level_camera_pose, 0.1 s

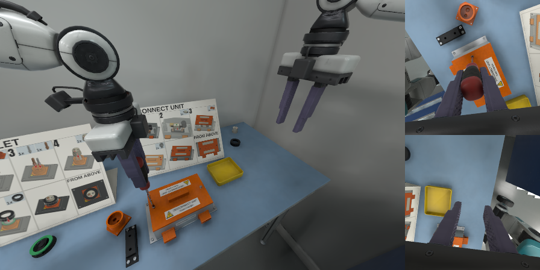R 243 186 330, 1 100 0, 44 0 -90, 42. L -151 273 219, 1 100 1, -15 -1 99, 29. Base. Camera 1344, 0 57 82, 100 0 0
R561547333501600500544500410042 L462568305501600501485499599029 B500500500

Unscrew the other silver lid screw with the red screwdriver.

L462569305501600501485499599000
